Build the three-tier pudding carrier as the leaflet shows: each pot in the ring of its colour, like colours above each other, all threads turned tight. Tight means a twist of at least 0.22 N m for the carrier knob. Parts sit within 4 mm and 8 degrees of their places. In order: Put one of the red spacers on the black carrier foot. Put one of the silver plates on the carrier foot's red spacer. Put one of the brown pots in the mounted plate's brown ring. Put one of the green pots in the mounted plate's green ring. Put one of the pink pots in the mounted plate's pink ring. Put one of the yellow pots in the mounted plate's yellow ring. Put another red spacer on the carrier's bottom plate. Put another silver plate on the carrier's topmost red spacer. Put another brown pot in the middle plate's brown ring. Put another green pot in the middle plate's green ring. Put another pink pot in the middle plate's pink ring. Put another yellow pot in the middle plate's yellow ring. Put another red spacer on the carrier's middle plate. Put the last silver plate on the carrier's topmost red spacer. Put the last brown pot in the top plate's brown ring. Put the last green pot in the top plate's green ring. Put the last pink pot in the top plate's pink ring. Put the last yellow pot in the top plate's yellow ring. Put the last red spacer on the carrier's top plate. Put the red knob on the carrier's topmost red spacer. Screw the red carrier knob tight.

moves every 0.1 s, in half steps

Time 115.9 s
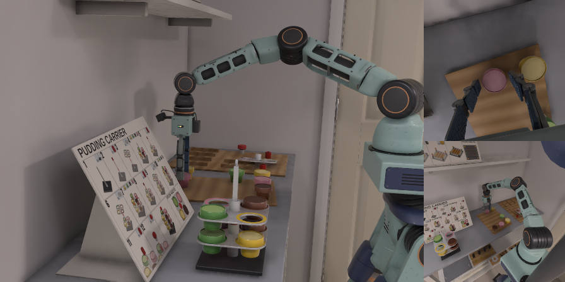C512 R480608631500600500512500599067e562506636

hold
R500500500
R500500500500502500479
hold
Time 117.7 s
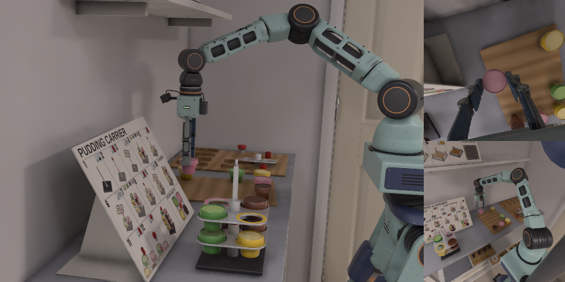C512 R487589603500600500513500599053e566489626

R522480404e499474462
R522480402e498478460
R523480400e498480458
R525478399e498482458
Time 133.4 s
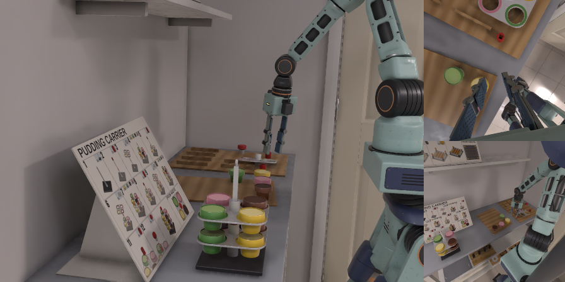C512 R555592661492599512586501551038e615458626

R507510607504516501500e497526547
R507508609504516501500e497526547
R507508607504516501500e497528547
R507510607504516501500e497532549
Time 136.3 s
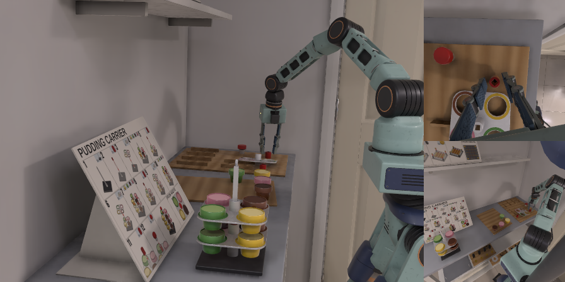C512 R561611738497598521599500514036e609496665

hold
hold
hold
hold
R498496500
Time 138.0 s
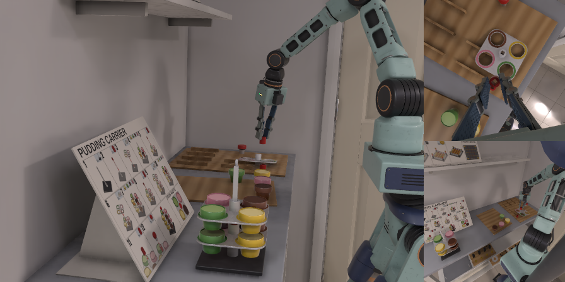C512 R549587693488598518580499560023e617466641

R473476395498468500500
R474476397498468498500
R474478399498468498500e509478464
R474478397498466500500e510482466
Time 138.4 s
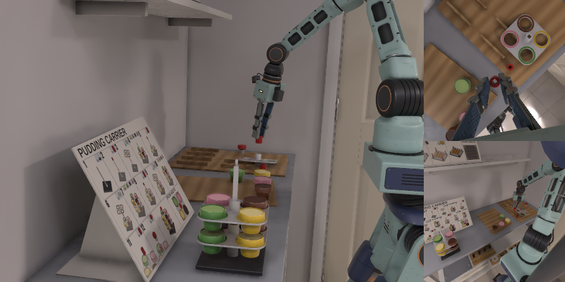C512 R543582670484598514563499578023e618460631

R474476397498466500500e509480464
R474476397498468500500e505482464
R474478399498468498500e502486467
R474478399498468498500e502488469
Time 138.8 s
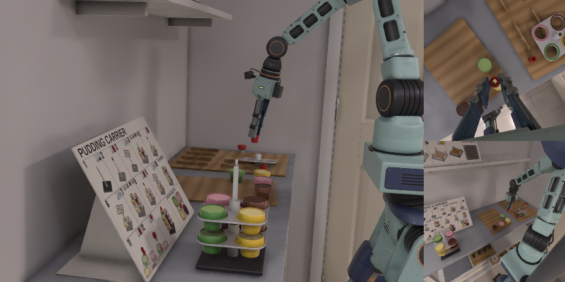C512 R538576648481598510542499591023e620456622

R473476395498466500500e500490469
R473476395498466500500e499490474
R476478399498468500500e496494478
R474478399498468500500e495496483
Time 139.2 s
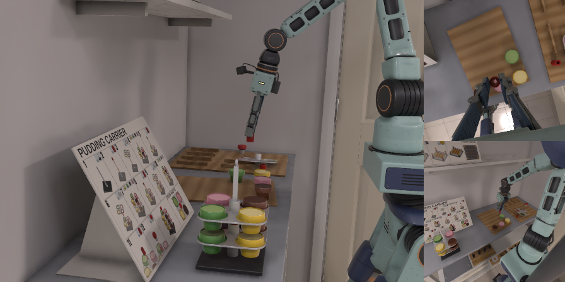C512 R532571625479598504518499598023e619453615

R474476397498468500500e491498487
R474476397500468500500e486500492
R474476399500468500500e483502497
R474476399498468498500e478506500
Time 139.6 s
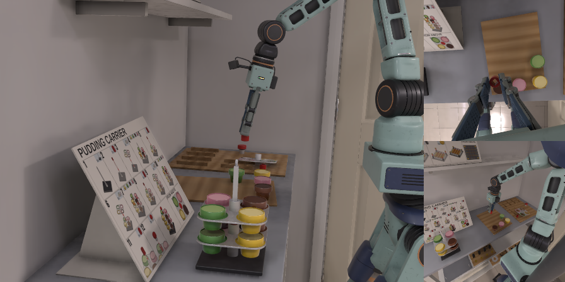C512 R526566602479598500493499600023e617453612

R474476399498468498500e471508506
R474476397498466500500e465510507
R476476397498468500500e460510506
R476476397498468500500e454514505
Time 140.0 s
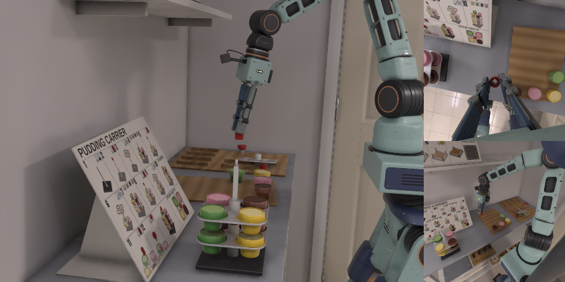C512 R521560579481598494469500595023e609455613

R474478399498468500500e448518504
R474476399498466500500e443520499
R474476399498468502500e440522493
R476476399498468502500
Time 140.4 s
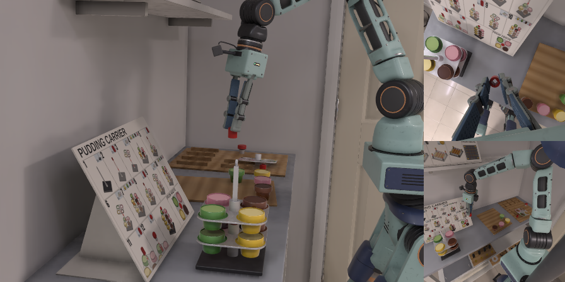C512 R515555557483598489446500584023e596459612

R476476397500468500500
R474476399500468500500
R476478407498470500500
R480480418498474502500
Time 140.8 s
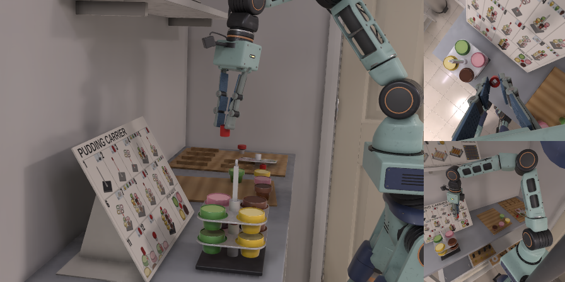C512 R510550535487598486427500569023e581466606

R486484440498482502500e463524477
R490490461498488502500
R497496482
hold
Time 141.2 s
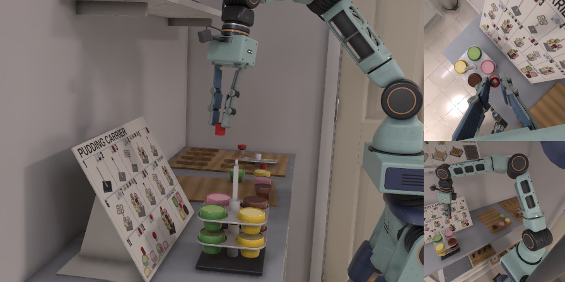C512 R507548526487598484421500561023e576470602

hold
hold
R507502482
R515504460
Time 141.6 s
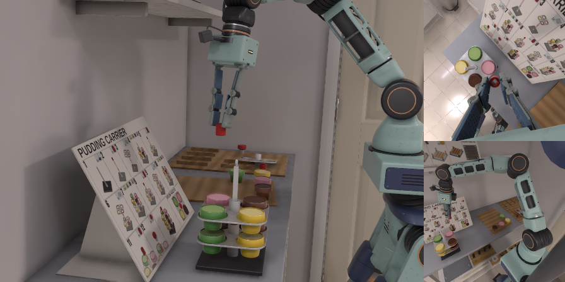C512 R508548524487598483421500561023e576470601

R526506434
R533510418
R533518420500500500500
R528526433
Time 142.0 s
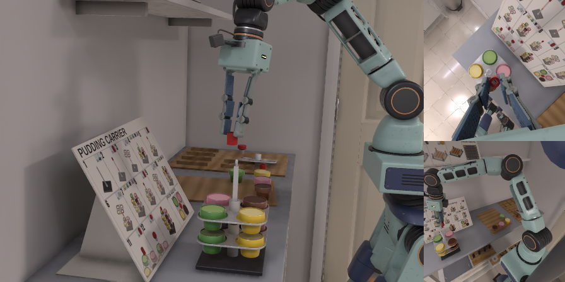C512 R515550508487598484421500561023e574470591

R513532463
R504536489e485512499
R500534500
R500528502
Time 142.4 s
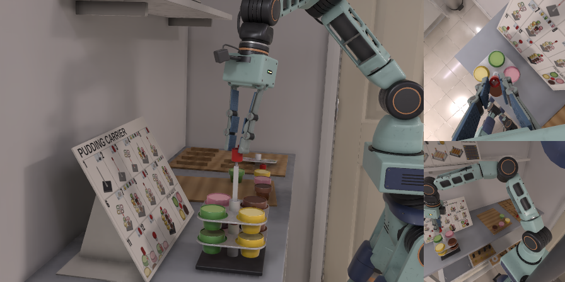C512 R516558504487598484421500561023e571473589

R500522500
R500516500
R500510500
hold
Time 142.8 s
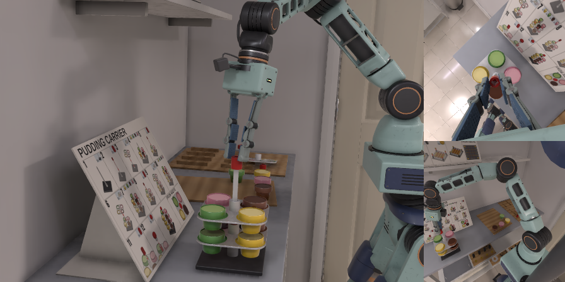C512 R516562504487598484421500561023e570473589

hold
hold
R500514500
R500530500
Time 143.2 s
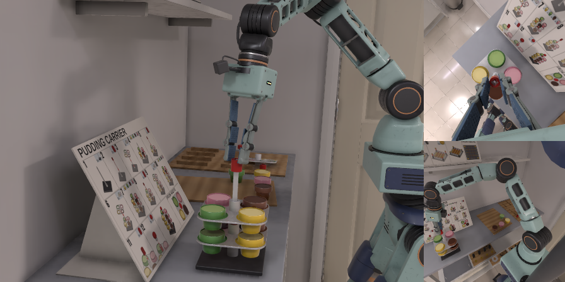C512 R516564504487598484421500561023e570474588

R500550500
R500560500
R500554500
R500542500
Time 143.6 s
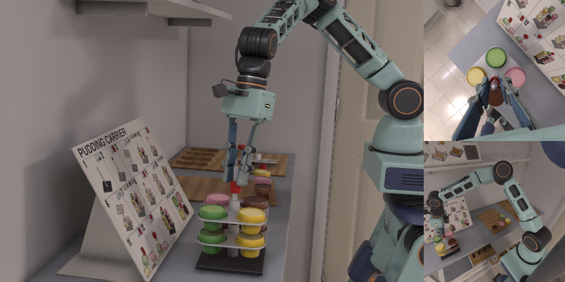C512 R517575504487598484421500561023e567477587

R500526500
R500518500500500500515
hold
hold
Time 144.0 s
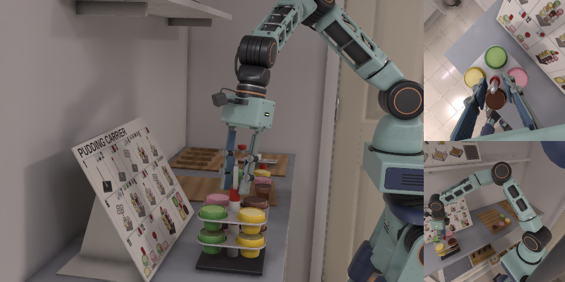C512 R517579504487598484421500561038e566478587

hold
R500498502e497504507
R509490515
R521482533
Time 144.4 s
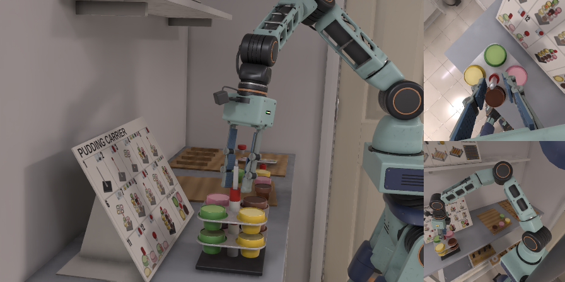C512 R518577506487598484421500561038e566478588

R532474559
R539476584
R540486598500502498500e557460570
R538496601501502496504
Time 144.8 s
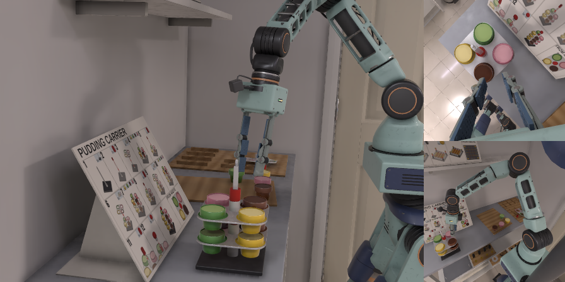C512 R526573524487598483421500562038e577468601

R537504605
R536508603
R533514606501502496500e554484559
R531516604e550492559
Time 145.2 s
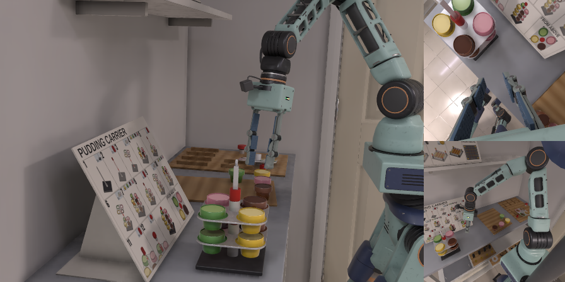C512 R534575547488598484422501563042e591463614

R531516606501502496500e554494557
R532516602e555496552
R533518604502502498500e555500552
R531516606501502496500
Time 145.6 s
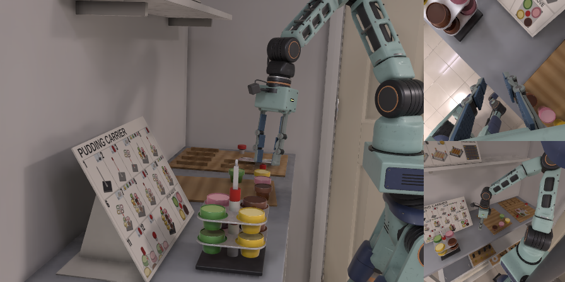C512 R541578570489598484423502564042e604462626

R531516606
R531516604504502497500
R533516604504502497500
R532516602501502496500
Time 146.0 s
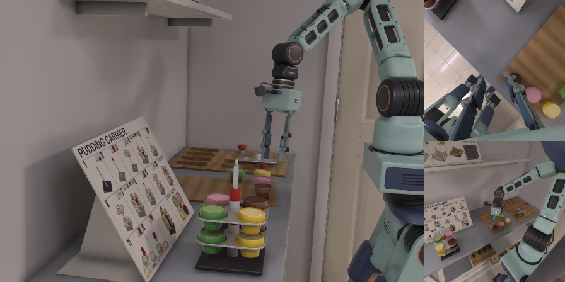C512 R548582592491598484423503564042e617464637

R531516604e556524546
R531516606502502498500e559524541
R531516606504502497500e556524534
R527516605504502497500
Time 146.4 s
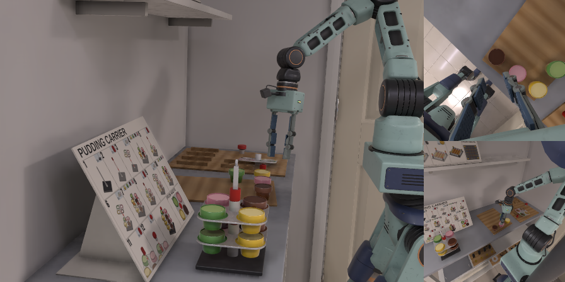C512 R555585615492598484424505565042e630470647

R521516608502502498500
R517514609501502496500
R513514608
R507516609504502497500e520532531
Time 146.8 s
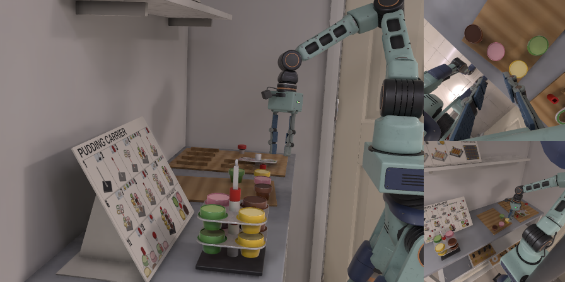C512 R558589639494598484425506566042e639476654

R503516607
R497516609502504498500
R491514608
R487514609502502498500e488542533
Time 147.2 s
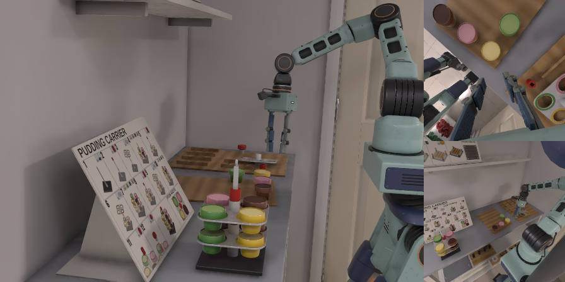C512 R557592663495598484426507567042e641485661

R484514607e482546534
R482516603504502497500e475544529
R478516606
R478514606502502500500
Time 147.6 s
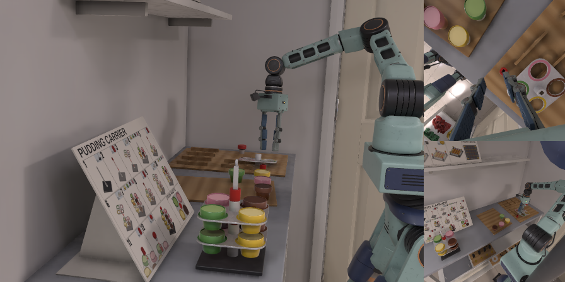C512 R554596686496599484427508568042e635496669

R478514608502502500500
R480514606502502500500e456552523
R480514596502502498500e453552519
R482512585e452548514
